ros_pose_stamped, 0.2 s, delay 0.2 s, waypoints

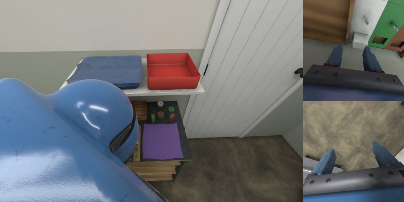R 516 -396 -7, 0 0 -100, 0 100 0, 94. L 313 745 92, 17 25 -95, -82 58 0, 50. Head 52 46. Camera 80 64 776, 43 55 -72, 78 -62 0
right_pose: {position: {x: 0.5162, y: -0.3957, z: -0.0068}, orientation: {x: 0.000, y: -1.000, z: 0.000, w: 0.000}}
right_gripper: {position: 0.0940}
left_pose: {position: {x: 0.3135, y: 0.7449, z: 0.0920}, orientation: {x: -0.455, y: 0.877, z: 0.071, w: 0.135}}
left_gripper: {position: 0.0504}
head: {pan: 0.899, tilt: 0.798}

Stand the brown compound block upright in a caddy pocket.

right_pose: {position: {x: 0.5165, y: -0.3958, z: -0.0070}, orientation: {x: -0.003, y: -1.000, z: 0.000, w: 0.000}}
left_pose: {position: {x: 0.3565, y: 0.6758, z: 0.0934}, orientation: {x: -0.501, y: 0.851, z: 0.082, w: 0.138}}
left_gripper: {position: 0.0549}
head: {pan: 0.896, tilt: 0.800}
